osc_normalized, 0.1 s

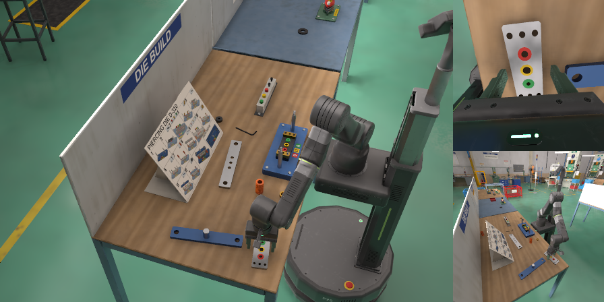R 290 523 26, 0 0 -100, 99 16 0, 76. Base. Camera 82 1444 1493, 24 -65 -72, -95 -32 -2

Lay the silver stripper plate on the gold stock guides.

[-0.006, 0.000, -0.024, 0.000, 0.000, 0.007, -0.38, 0.000, 0.000, 0.000]
